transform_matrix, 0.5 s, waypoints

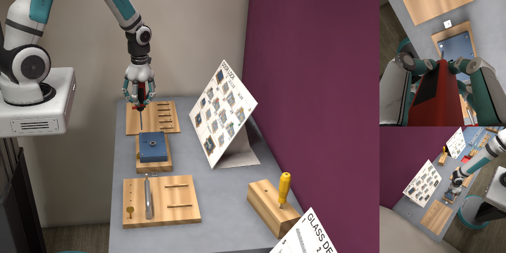R 385 239 1036, -1 1 -100, 24 -97 -1, 39, tips 0 -29 146, 23 -6 145, 11 23 145, -17 21 145, -28 -10 146. Base. Camera 355 -1101 1713, 14 85 -51, 99 -15 2
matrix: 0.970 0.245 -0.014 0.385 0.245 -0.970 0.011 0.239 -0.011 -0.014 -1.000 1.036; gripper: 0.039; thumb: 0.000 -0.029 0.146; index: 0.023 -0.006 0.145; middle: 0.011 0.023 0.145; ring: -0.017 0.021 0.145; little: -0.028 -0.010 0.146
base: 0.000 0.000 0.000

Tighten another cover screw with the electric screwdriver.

matrix: 0.970 0.243 -0.014 0.386 0.243 -0.970 0.017 0.248 -0.010 -0.020 -1.000 1.030; gripper: 0.024; thumb: 0.000 -0.002 0.131; index: -0.009 0.005 0.122; middle: -0.004 -0.006 0.124; ring: 0.002 -0.007 0.123; little: 0.007 -0.001 0.123
